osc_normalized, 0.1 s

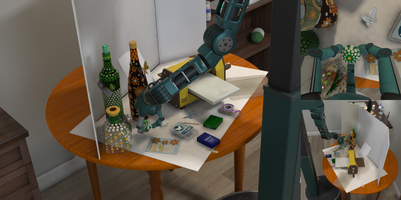R 336 289 43, 26 -3 -96, -95 15 -27, 39, tips 0 -29 151, 23 13 151, -25 14 151. Camera -858 1169 1074, 68 -52 -53, -64 -76 -8

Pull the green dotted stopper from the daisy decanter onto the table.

[-0.001, -0.001, -0.028, 0.000, 0.000, 0.000, 0.67, 0.000, 0.000, 0.000, 0.000, 0.000, 0.000, -0.006, 0.000, 0.000]
